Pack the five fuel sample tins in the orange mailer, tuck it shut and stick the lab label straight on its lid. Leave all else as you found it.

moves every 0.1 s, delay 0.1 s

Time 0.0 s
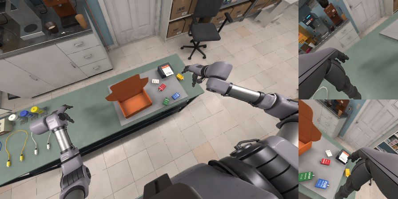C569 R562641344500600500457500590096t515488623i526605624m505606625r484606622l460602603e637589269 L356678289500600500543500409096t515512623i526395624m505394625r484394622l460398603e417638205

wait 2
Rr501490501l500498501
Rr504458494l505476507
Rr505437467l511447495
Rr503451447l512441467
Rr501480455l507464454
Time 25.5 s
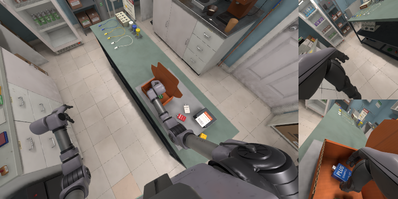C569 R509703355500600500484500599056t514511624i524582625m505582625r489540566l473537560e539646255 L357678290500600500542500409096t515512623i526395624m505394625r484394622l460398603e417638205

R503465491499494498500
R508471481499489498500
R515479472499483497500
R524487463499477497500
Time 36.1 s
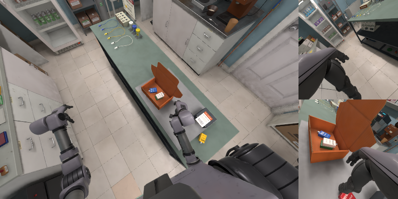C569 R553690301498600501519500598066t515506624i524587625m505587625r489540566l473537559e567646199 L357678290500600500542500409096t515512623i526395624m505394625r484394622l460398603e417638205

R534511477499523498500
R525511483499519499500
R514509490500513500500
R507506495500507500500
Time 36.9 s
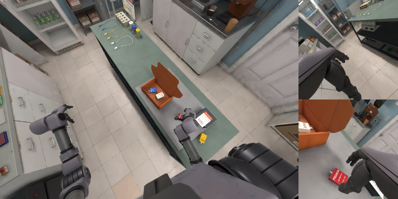C569 R567695291499600500551500586066t515506624i524587625m505587625r489540566l473537559e576641191 L357678290500600500542500409096t515512623i526395624m505394625r484394622l460398603e417638205

R501508499500501499500
R502513498500502499500
R502519498500502500500
R502523498499502500500
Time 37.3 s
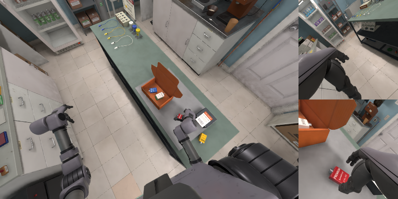C569 R568699291500600500553500585066t515506624i524587625m505587625r489540566l473537559e576641191 L357678290500600500542500409096t515512623i526395624m505394625r484394622l460398603e417638205

R502523499t500502500i500498500m500498500
R501519500500501500500t500505500i500495500m500495500
R500514499t500509500i499492500m500492500
R500508499t500511500i499490500m500490500
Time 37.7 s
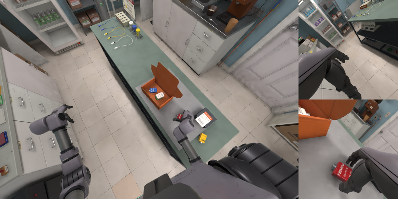C569 R569708290500600499555500584059t515509624i524584625m505584626r489540566l473537559e576642193 L357678290500600500542500409096t515512623i526395624m505394625r484394622l460398603e417638205

R500505500t500511500i499490500m500489500
Rt500509500i500495500m500495500
Rt500497500i500495500m500499500
Rt501506499m500496499
Rt501514497i500494498m500492497r500500497l500501498
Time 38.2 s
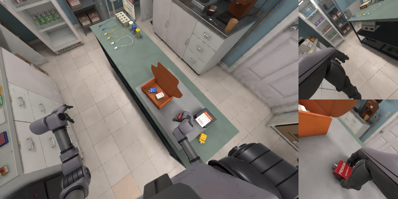C569 R569710290500600499555500584043t515517625i523574626m505575626r489540566l473537559e576642193 L357678290500600500542500409096t515512623i526395624m505394625r484394622l460398603e417638205

Rt502522495i499492498m500490497l500500497
Rr500500497
Ri499490498m500489497r500500497l500500498
Ri499489498l500500498
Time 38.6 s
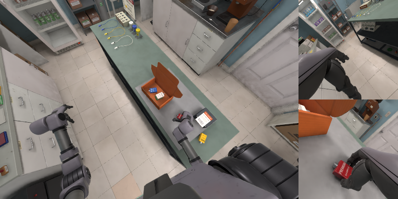C569 R569710290500600499555500584040t515519624i523574625m505574625r489540563l473537556e576642193 L357678290500600500542500409096t515512623i526395624m505394625r484394622l460398603e417638205

R500499500t501520496r500500497l500500498
R500496500
R500491500i499490498r500501497l500501498
R499483500500499500500
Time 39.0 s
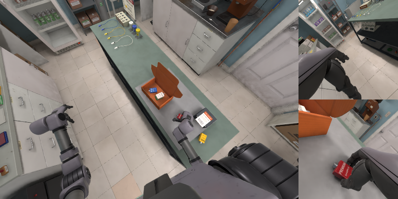C569 R569710290500600499555500584040t515519624i523573625m505573625r489540559l473537554e576642193 L357678290500600500542500409096t515512623i526395624m505394625r484394622l460398603e417638205

R498475502500498500500
R493468507499494502500r500501499l500501498
R487465512499488504500
R477468520499482505500
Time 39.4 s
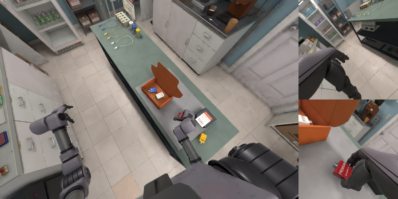C569 R567700291499600499551502586040t514519624i523573625m505573625r488541557l473539552e576642192 L357678290500600500542500409096t515512623i526395624m505394625r484394622l460398603e417638205

R468475525499478506500r500501499l500501499
R460482529500478506500
R456487531500478506500
R456491532500481504500
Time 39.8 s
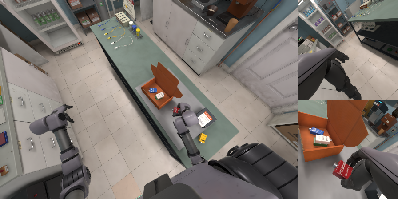C569 R554688302492600496523505597040t514519624i523573625m505573625r488542556l472540550e572646201 L358678290500600500542500409096t515512623i526395624m505394625r484394622l460398603e417638205

R456492534501484503500
R457493537502486502500
R460495538502489500500
R463496541502491499500
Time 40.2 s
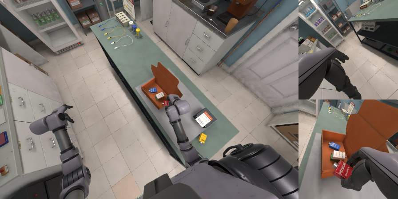C569 R534685316488599495497505600040t514519624i523573625m505573625r488543556l472540550e558651217 L357678290500600500542500409096t515512623i526395624m505394625r484394622l460398603e418638205

R465498543502493498500
R468500546502495497500
R470503547503496496500
R475505544503498495500
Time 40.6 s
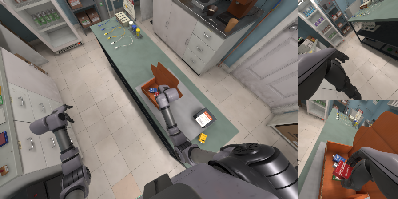C569 R519684335492600496486503599040t514519624i523573625m505573625r488543556l472540550e546651236 L357678290500600500542500409096t515512623i526395624m505394625r484394622l460398603e417638205

R480506540503499495500
R486504531503499496500
R491504521
R496503510501500499500
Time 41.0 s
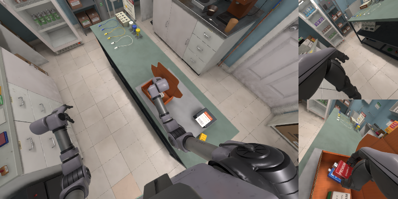C569 R510686353499600499483501599040t514519624i523573625m505573625r488543556l472540550e538647252 L357678290500600500542500409096t515512623i526395624m505394625r484394622l460398603e418638205

hold
hold
hold
R500500500
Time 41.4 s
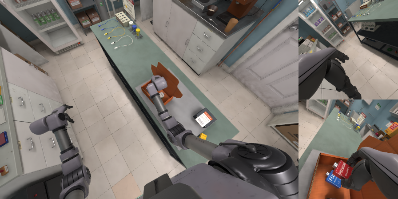C569 R509687355500600500483500599040t514519624i523573625m505573625r488543556l472540550e537646255 L357678290500600500542500409096t515512623i526395624m505394625r484394622l460398603e417638205

hold
R500503500
R500507500
R500514500500501500500
R500519501
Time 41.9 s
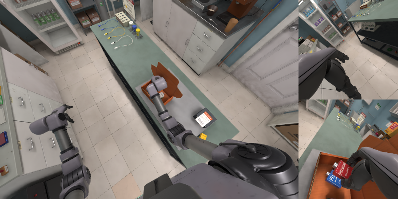C569 R509688355500600500483500599040t514519624i523573625m505573625r488543556l472540550e538646254 L357678290500600500542500409096t515512623i526395624m505394625r484394622l460398603e417638205

R501523501
R501525501
R500522500
R500516500
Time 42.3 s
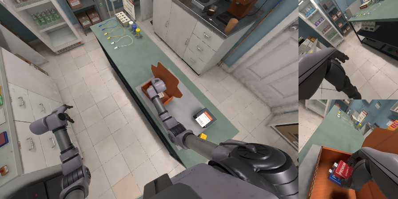C569 R509698355500600500484500599040t514519624i523573625m505573625r488543556l472540550e539646255 L357678290500600500542500409096t515512623i526395624m505394625r484394622l460398603e417638205

R500511500
R500507500t502516497i499493499m500492498
Rt501505500i500497500m500497500
Rt500499500i500501500m500501500
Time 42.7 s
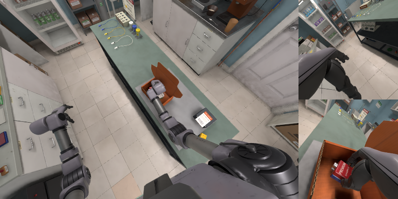C569 R509704355500600500484500599040t515519624i523573625m505574625r488543556l472540550e539646255 L357678290500600500542500409096t515512623i526395624m505394625r484394622l460398603e417638205

hold
R500500500i500501500
Rt500500499i500501500m500501500
Rt500498500i500503500m500503500
